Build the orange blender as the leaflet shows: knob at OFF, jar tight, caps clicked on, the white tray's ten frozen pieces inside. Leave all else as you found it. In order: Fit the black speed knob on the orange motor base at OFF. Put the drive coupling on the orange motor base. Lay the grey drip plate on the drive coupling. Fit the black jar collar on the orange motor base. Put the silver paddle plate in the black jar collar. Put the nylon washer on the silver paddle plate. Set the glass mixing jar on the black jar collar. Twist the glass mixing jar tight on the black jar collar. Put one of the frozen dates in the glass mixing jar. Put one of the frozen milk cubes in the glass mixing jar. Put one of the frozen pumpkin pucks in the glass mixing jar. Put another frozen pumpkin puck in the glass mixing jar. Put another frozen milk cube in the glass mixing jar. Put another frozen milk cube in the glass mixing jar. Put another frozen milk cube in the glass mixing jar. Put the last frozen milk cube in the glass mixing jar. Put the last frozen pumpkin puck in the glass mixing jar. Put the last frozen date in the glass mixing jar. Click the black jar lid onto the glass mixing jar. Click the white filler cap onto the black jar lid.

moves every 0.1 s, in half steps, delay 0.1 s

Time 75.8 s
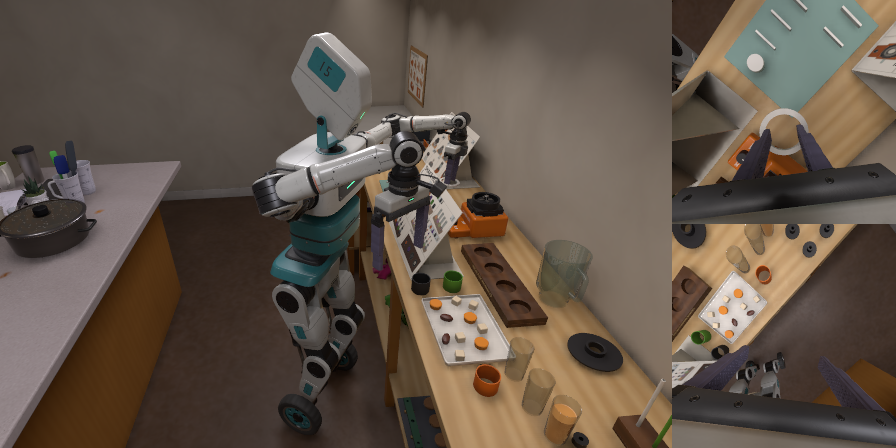C530 R530639454500600500422500438128e459597458 L616689660494600500561503579047e556637696

Re502500501 L557458422501504496500e568486438
L557460422501504496500
L557466420499504496500
L559476416
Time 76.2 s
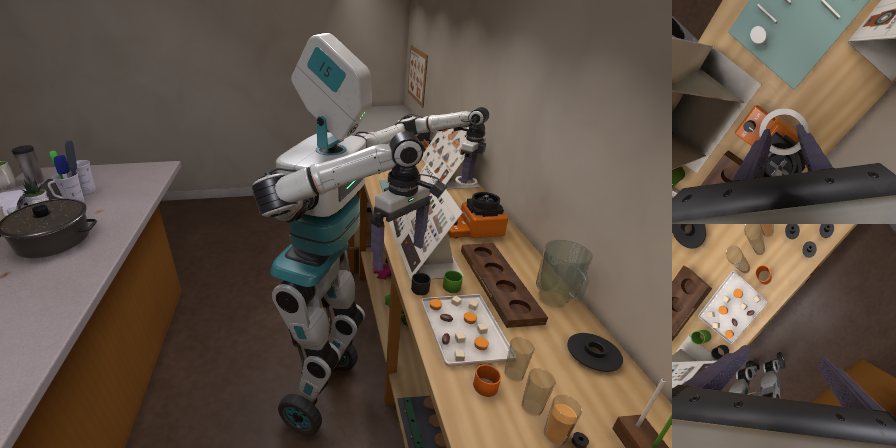C530 R530639454500600500422500438128e459598458 L630679641497600501564502577047e571635682

L560486416499504496500
L557498420
L538518447
L516534476
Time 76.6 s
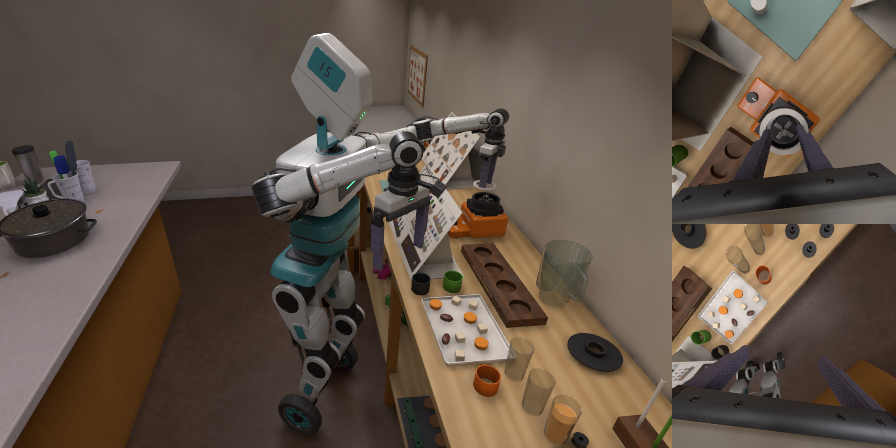C530 R530639454500600500422500438128e459597458 L641677625498600500565501576047e583632664

L506528496
L502510501499502497500
hold
hold
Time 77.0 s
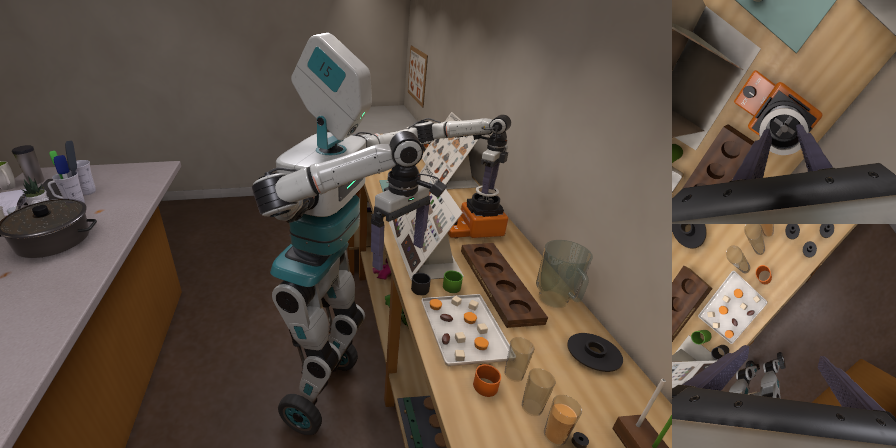C530 R530639455500600500422500438128e459597458 L643682622499600500566501575047e584634662

hold
hold
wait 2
L500520500501498498500
L500542500
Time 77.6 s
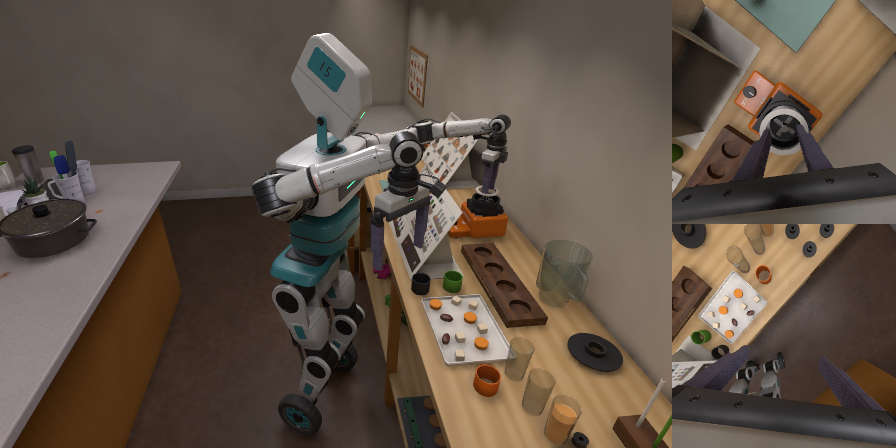C530 R530639454500600500422500438128e459598458 L643682621500600500566500575047e584634662

L500548500
L501540498
L500524500
hold
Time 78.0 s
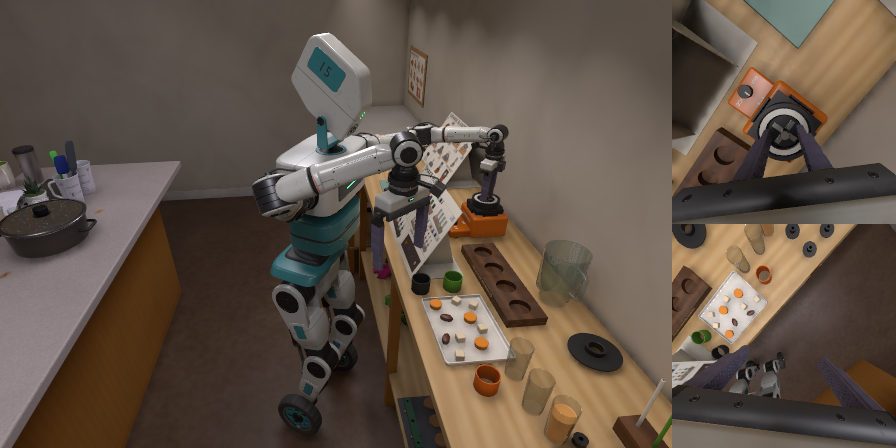C530 R530639455500600500422500438128e459598458 L643690621500600500565500576047e583637664

hold
hold
L500498500500500500490
hold
L500500500
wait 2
